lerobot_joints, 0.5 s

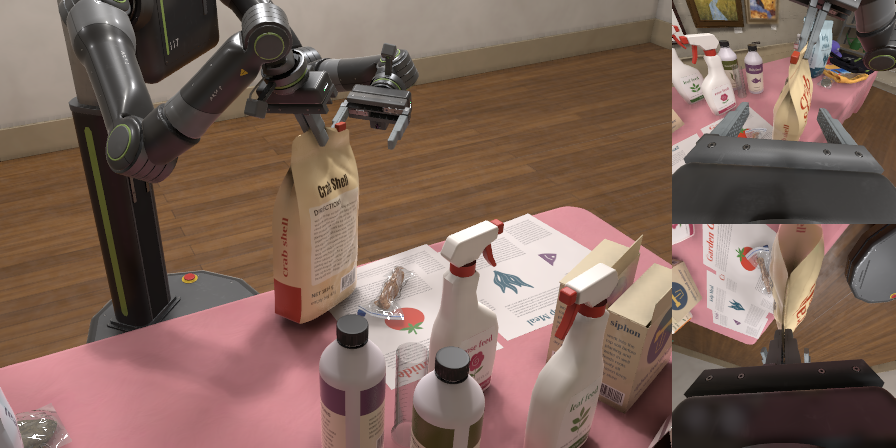R joints 45 46 93 72 -115 -57, 578 -339 1060, 21 37 -91, -98 13 -17, 2. L joints 53 -16 57 64 -74 113, 611 -214 1012, -1 -97 -26, -100 1 0, 99. Torso joints 699. Camera 995 -1343 1562, -31 79 -52, 94 35 -1
{"right_j1.pos": 44.9, "right_j2.pos": 45.7, "right_j3.pos": 93.0, "right_j4.pos": 71.9, "right_j5.pos": -114.7, "right_j6.pos": -56.8, "right_grip.pos": 2, "left_j1.pos": 53.1, "left_j2.pos": -16.4, "left_j3.pos": 56.5, "left_j4.pos": 63.5, "left_j5.pos": -74.5, "left_j6.pos": 113.2, "left_grip.pos": 90, "t1.pos": 699.3}

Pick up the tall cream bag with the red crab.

{"right_j1.pos": 42.3, "right_j2.pos": 46.6, "right_j3.pos": 93.3, "right_j4.pos": 71.9, "right_j5.pos": -112.8, "right_j6.pos": -58.5, "right_grip.pos": 0, "left_j1.pos": 53.0, "left_j2.pos": -16.4, "left_j3.pos": 56.6, "left_j4.pos": 63.6, "left_j5.pos": -74.5, "left_j6.pos": 113.1, "left_grip.pos": 90, "t1.pos": 699.8}
